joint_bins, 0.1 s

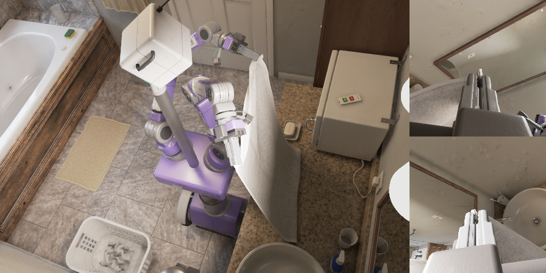R joints 112 -49 -17 86 -28 62 66, -211 -340 1618, -81 -45 -39, -13 77 -63, 4. L joints -16 51 94 67 -24 46 26, 215 -283 1617, -35 -94 -7, -63 17 76, 5. Torso joints 331. Camera -624 -575 2567, 42 32 -85, 34 -92 -18

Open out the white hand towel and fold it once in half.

128 128 127 125 128 127 128 0 128 127 128 127 128 126 128 0 128
